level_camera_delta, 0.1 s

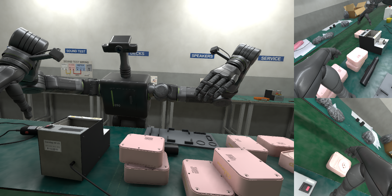R -335 131 308, 0 100 0, -16 0 -99, 96, tips 15 -19 119, 21 113 120, 4 113 121, -13 113 118, -28 111 97. L 197 70 474, -43 89 12, 59 17 79, 96, tips 15 20 118, 21 -114 119, 4 -114 121, -13 -115 117, -28 -111 97. Base. Camera 303, 1 17 98, 100 -5 0

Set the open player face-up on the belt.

done
